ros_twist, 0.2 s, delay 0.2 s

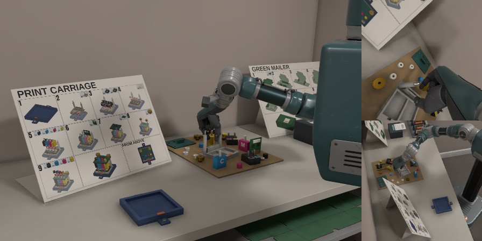R 482 -437 63, -15 -20 -97, 94 -32 -8, 11, tips 15 29 124, 15 65 125, 6 44 74, -10 40 66, -21 39 60. Base. Camera 53 692 445, 42 -87 -26, -90 -44 1

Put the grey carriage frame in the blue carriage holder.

twist: {linear: {x: 0.000, y: -0.003, z: -0.016}, angular: {x: 0.00, y: 0.00, z: 0.00}}
gripper: {position: 0.011}
thumb: {thumb_x: 0.000, thumb_y: 0.000, thumb_z: 0.000}
index: {index_x: 0.000, index_y: 0.000, index_z: 0.000}
middle: {middle_x: 0.000, middle_y: 0.000, middle_z: 0.000}
ring: {ring_x: 0.000, ring_y: 0.000, ring_z: 0.000}
little: {little_x: 0.000, little_y: 0.000, little_z: 0.000}
cmd_vel: {linear: {x: 0.000, y: 0.000}, angular: {z: 0.00}}
